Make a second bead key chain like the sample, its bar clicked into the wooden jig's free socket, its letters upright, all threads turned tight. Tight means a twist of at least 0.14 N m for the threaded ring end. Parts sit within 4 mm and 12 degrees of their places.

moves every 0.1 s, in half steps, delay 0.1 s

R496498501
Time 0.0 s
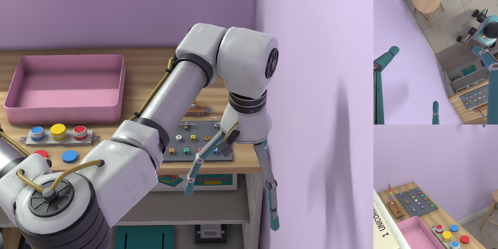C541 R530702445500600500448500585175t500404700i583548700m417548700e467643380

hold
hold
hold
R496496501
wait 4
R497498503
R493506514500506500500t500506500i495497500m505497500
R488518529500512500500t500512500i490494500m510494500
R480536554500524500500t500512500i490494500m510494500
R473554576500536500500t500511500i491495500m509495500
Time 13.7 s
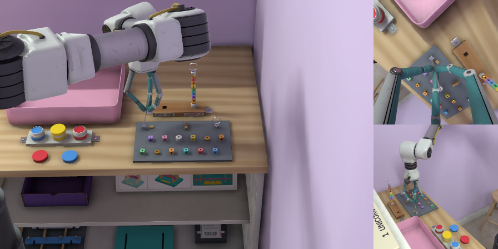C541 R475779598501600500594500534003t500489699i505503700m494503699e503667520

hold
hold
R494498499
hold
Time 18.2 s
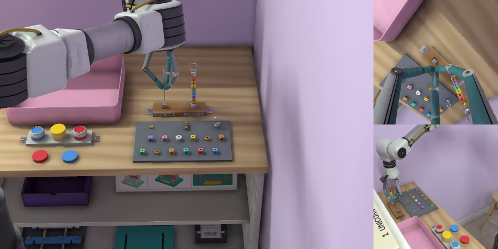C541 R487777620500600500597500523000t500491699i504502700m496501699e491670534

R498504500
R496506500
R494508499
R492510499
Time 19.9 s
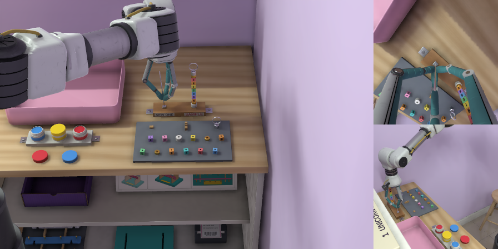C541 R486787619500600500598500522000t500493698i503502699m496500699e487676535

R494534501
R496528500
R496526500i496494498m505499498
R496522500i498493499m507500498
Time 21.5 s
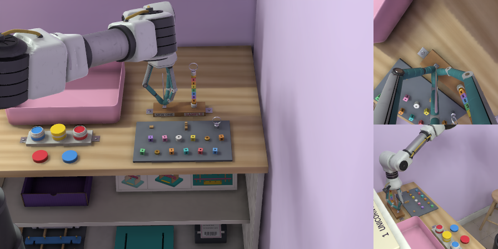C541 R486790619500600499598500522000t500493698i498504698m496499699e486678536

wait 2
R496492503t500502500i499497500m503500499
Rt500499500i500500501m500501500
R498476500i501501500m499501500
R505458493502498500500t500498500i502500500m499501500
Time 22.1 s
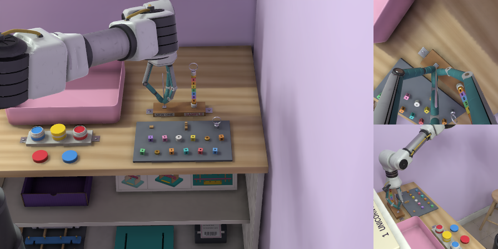C541 R486789619500600499598500522000t500493699i497504698m495499699e486677536

R518458466500486500500t500498500i503500500m499501500
R532472437500470500500t500497500i503500500m498502500
R534494415500448500500t500491500i512504500m492507500e568478434
R531508409500430500500t500486501i517506500m488510500e565482429
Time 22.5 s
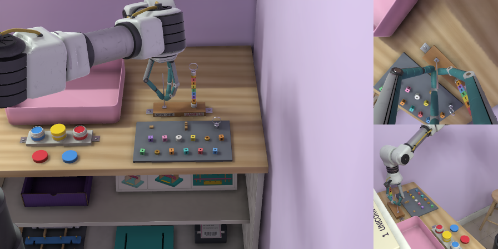C541 R488784616500600500596500528003t500490699i501506699m493500699e492673531

R520512420500414500500t500482501i520507501m485512500e549486443
R512512435500404500500t500486500i516506500m487509500e538492452
R507508455500398500500t500493500i510504500m492506500e524494469
R504506464498396500500e517496476
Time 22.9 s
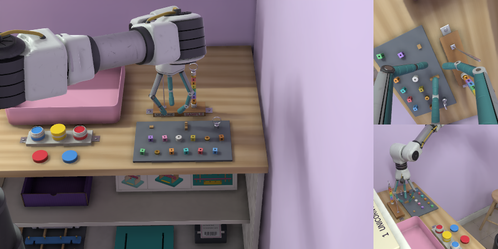C541 R493785603500600501576499565041t500471700i522513699m478512699e502670521

R504504470498394500500e512494483
R503504472498394500500e510494487
R503504474500392500500e512494481
R503504474500392500500e512494481
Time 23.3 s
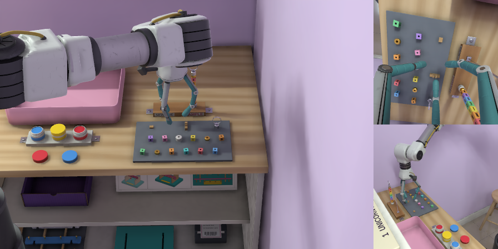C541 R494787598500600500529500596048t500469699i526515699m474515699e504669517

R503504474500392500500e512494481
R503504474500392500500e510492487
R505502474500392500500
R503504474500394500500
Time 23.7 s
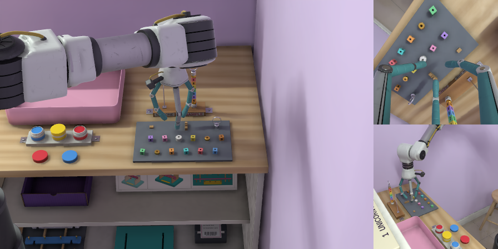C541 R495788594500600500472500596048t500469699i526515699m474515699e506668515

R503504474500396500500
R503506472500404500500
R508512467500428500500e510498483
R508518465500456500500
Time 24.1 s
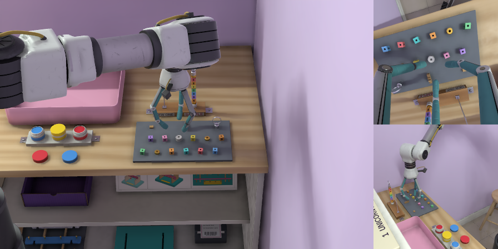C541 R496789590500600500425500566048t500469699i526515699m474515699e508667512

R505514472
R502508484500492500500
R499502492
hold
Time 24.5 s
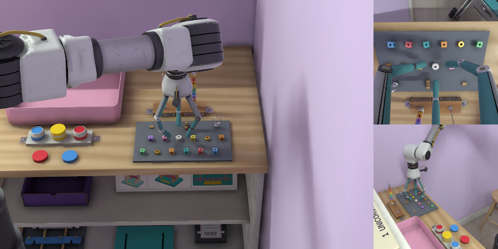C541 R497791585499600500413499550048t500469699i526515699m474515699e509667509

hold
hold
R496506500t500503500i499499500m502499500
R496516500t500508500i494496500m507496500
R496524500t500512500i491494500m510494500
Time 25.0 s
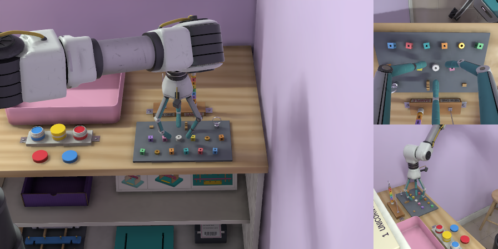C541 R497792585499600500413499550048t500469699i526515699m474515699e509667509

R498524500500502498500t500512500i490494500m510494500
R500520500t500505500i491495500m504498500
R498512500t500505500i496498500m504498500
R496506500500500500500t500501500i500501500m500499500
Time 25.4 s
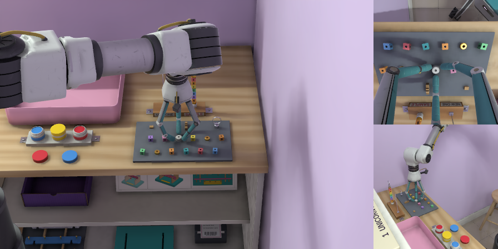C541 R497796585500600500413500550022t500483699i515509699m485509699e508670510

Rt500503499i499500499m503498499
Rt500501500i499499500m501499500
Rt500502500i498498500m502499500
R498498500i499499500
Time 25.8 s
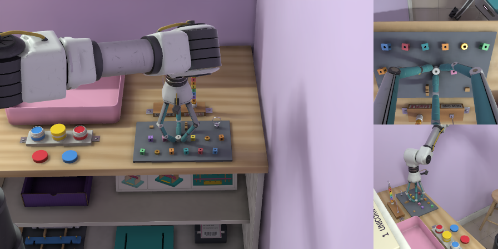C541 R497797585500600500413500550017t500486699i513508699m487507699e508671510

Ri498499500m502499500
Rt500502499m502499499
hold
R498488502m502499499
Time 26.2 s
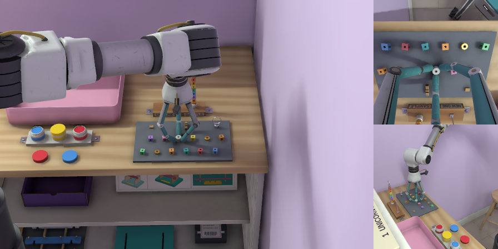C541 R497797585500600500413500550016t500487699i513507699m487507699e508671510

R495472505
R492448519t500501500
R483422538
R477400562e492450533
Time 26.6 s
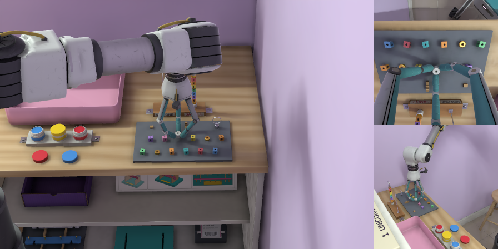C541 R497792586500600500413500550016t500487699i513507699m488507699e508669510

R470384581e482446550
R467376589e475442557
R467372593e469442561
R464384596
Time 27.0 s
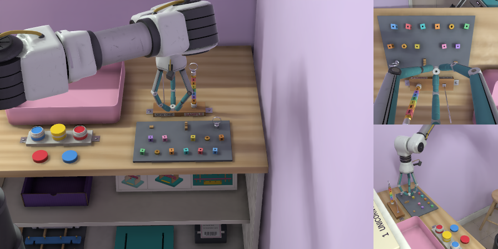C541 R493775599500600500413500550016t500487699i513507699m488507699e506661516

R462404602
R464434596i498498499
R468464581
R477484556
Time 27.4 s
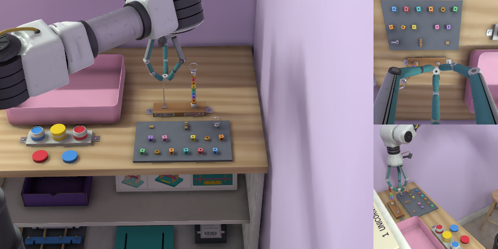C541 R488761614500600500413500550016t500487699i513507699m488507699e499655527

R487494529i498499499
hold
hold
hold
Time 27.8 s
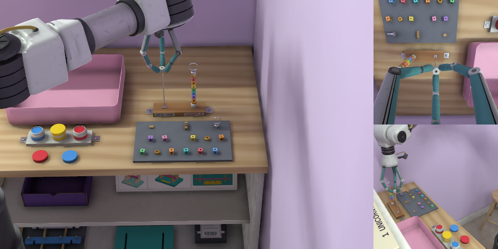C541 R486760619500600500414500550015t500487699i512507699m488507699e494656533

hold
R496504500
R498510500
R498518500
R498522500
R496538500
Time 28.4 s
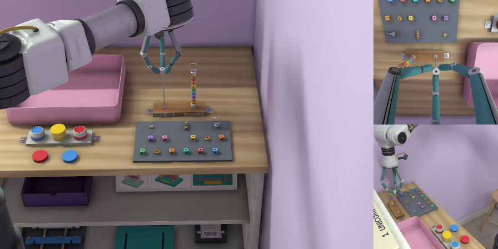C541 R486761619500600500413500550015t500487699i512507699m488507699e494657533

R496556500m501498500e485534510
R496584500e476552515
R498606500e468566518
R498622500e460580517
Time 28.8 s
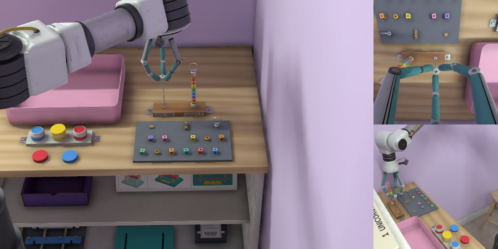C541 R486769619499600500413500550016t500487699i512507699m487507699e492661534

R498622498e453584521
R496604498
R496576498
R496544500m503500499
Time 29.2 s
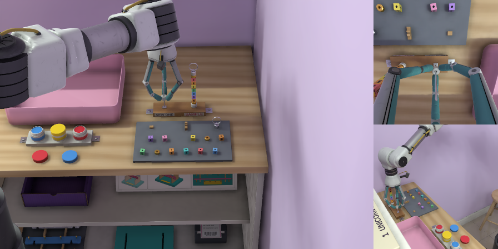C541 R486788619499600500413500550016t500487699i512507699m487506699e486673537

hold
hold
hold
hold
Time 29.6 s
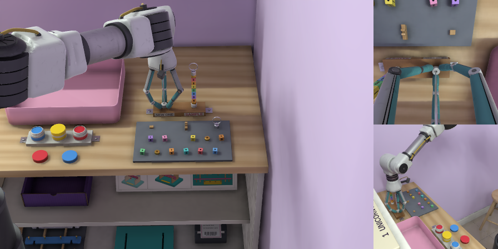C541 R486794620500600500413500550015t500487699i512507699m488507699e483677538

R498502498i499499500m501499500
R498500498t500501500i499500500m500499500
R500484496t500499500i501500500m499500500
R505466491t500498500i501501500m499501500
R520458464t500497500i502501500m499501500
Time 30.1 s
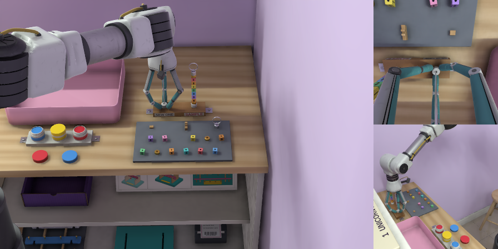C541 R486794619500600500413500550017t500486699i513507699m487507699e484677538

R534466432t500497500i503501500m498502500
R541482392t500494500i505503500m496502499e595458413
R540494366t500489500i510506500m493506499e599462397
R564498371t500490500e587468396
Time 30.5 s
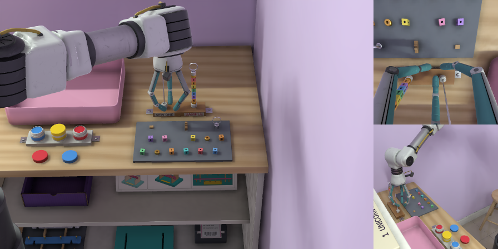C541 R491789609500600500413500550027t500480699i517510699m483510699e494672530

R594500388e567482407
R615500413e550492421
R619504428e536498436
R599510445
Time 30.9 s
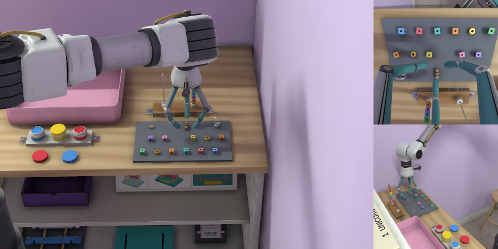C541 R506789591500600501413500550044t500472699i524514699m475514699e507667514

R571514460
R539512476
hold
R504500497500498498500
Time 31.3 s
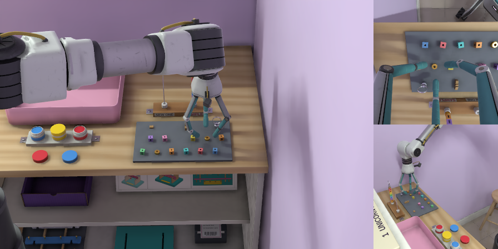C541 R517792585499600500413499550044t500472699i524514699m475514699e510668508

hold
hold
hold
R496506500t500505500i496498500m504497500
R496514500500502500500t500511500i491495500m509495500
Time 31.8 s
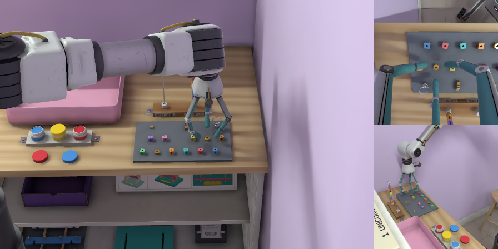C541 R518792585500600500413500549044t500472699i524514699m475514699e510668508

R496522500t500512500i491495500m510494500
R496524500t500510500i491495500m510494500
R496520500t500505500i497498500m504498500
R498514500t500503500i497498500m504498500
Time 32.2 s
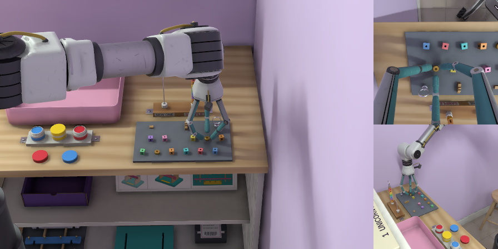C541 R518795585500600500413500550020t500485699i515509699m486508699e509671508

hold
Rt500502499m502498499
Rt500501500i501500500m500499500
Rt500502499i498499499m502499499
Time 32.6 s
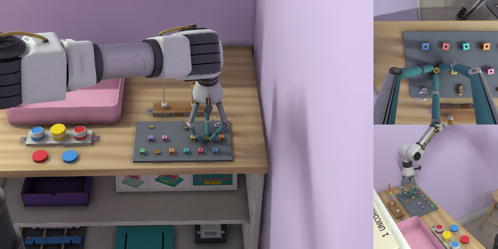C541 R518797585500600500413500550014t500488699i513507699m489506699e508672509

Rt500501500
hold
R496494500
R492476503
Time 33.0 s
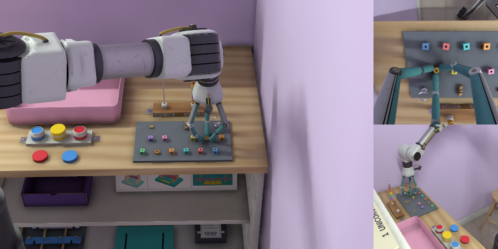C541 R518797585500600500413500550013t500488699i512507699m489506699e508672509

R481454508
R455426525i499499500e507456507
R425406541e502446518
R398390558e494440534
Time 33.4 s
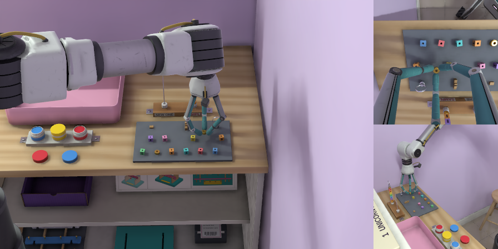C541 R515790587500600500414500550013t500488699i513507699m489506699e509669508

R383382567i498500500e484436546
R381378570
R384380577
R408398596i498499499
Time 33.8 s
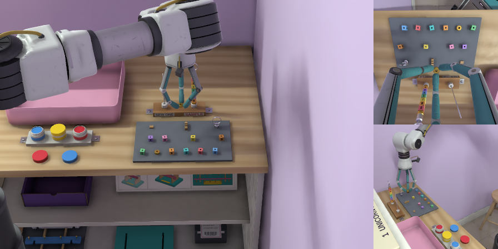C541 R497772597500600501413500550013t500488699i512507699m489506699e508659515

R432420615
R456452612m501499500e431500590
R473476591i499499500e436506577
R483492556e458510545
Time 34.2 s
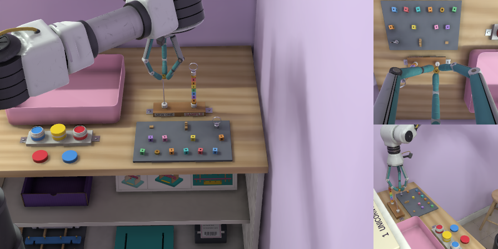C541 R487761614500600500413500550013t500488699i512507699m489506699e499654527

Rm502499500
hold
R498498502
hold
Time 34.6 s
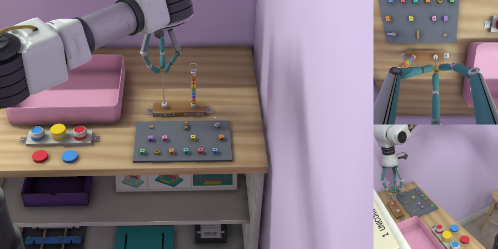C541 R486760619500600500413500550013t500488699i513507699m489506700e494655533

Ri498499499
hold
R498504500
R500510500
